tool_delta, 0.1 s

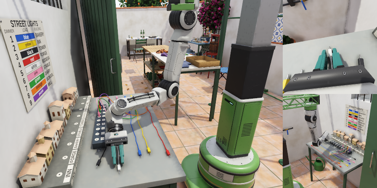R -113 534 568, 14 57 -81, -98 0 -17, 21. Base. Camera 562, -1 38 92, 100 3 0

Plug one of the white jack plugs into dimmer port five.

R495499506500500500500 B500500500
